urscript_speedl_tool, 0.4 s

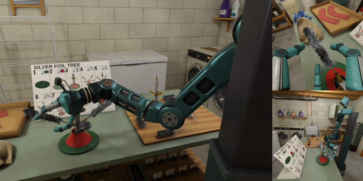R -324 367 637, -82 57 -1, 35 52 78, 82, tips 0 -49 152, 43 25 152, -43 25 152. Base. Camera 526, 0 37 93, 100 -1 0

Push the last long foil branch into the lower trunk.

speedl(in_tool([0.114, -0.080, -0.046, -0.38, -0.23, 0.34]), a=5)
rq_move(114)
set_thumb([0.000, 0.000, 0.000])
set_index([0.000, 0.000, 0.000])
set_middle([0.000, 0.000, 0.000])
set_base([0.000, 0.000, 0.002])
